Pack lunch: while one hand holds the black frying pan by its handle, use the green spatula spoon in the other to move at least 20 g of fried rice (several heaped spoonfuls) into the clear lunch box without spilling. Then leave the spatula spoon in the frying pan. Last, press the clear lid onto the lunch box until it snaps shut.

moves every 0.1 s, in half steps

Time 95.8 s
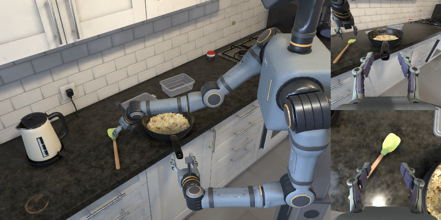C536 R438720521455581537565501576074e544659501 L510710461486516598599500515062e598684397

R469482446505456507500
R477482438507460508500
R487486443507468508500
R494490455505478507500
R499492477
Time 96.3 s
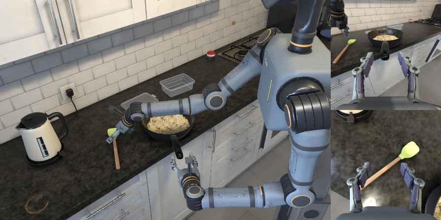C536 R432717509442577527541500591074e546661498 L510710461486516598599500514062e598684397

hold
R502496499
hold
hold
R504498500
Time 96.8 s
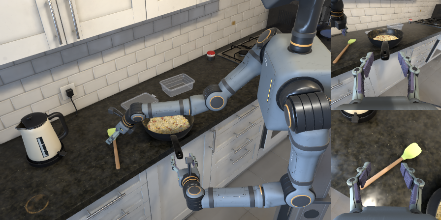C536 R432717508441577526540500592074e546661497 L510710461486516598599500514062e598684397

R504508500e498508501 L502508499e498510501
R504524500e498526501 L503524501e498528501
R503542501e496540502 L503544501e498544501
R500552500e496546502 L503552501e498552501
R500552500e496548502 L502552499e498552501
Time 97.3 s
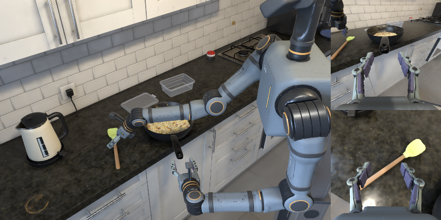C536 R432725508441577526540500592074e546667498 L510718461486516598599500515062e598690398

R502542499e498546501 L502542499e498548501
R504524500e500530500 L502524499e498532501
hold
hold
hold
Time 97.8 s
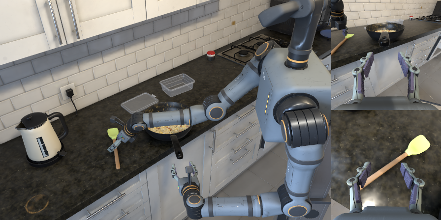C536 R432729508441577526540500592074e546674497 L510722461486516598599500515062e598697397

hold
R503502501
R501506502500500500506
R501514502
R502520504501498502500
R502526504
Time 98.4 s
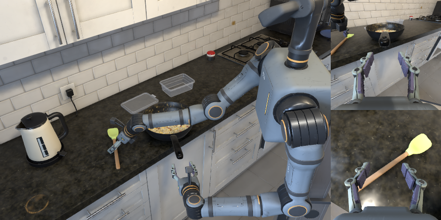C536 R432732508441577526540500592081e546673498 L510722461486516598599500514062e598697397

R500526504
R499520503
R501514502
hold
R503500501
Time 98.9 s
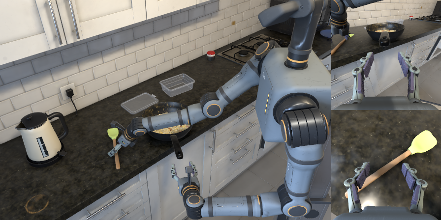C536 R431737509441576525539500592080e544671499 L510722461486516598599500514062e598697397

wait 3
R504498500
R504502500
R504506500
R503508501
R503506501
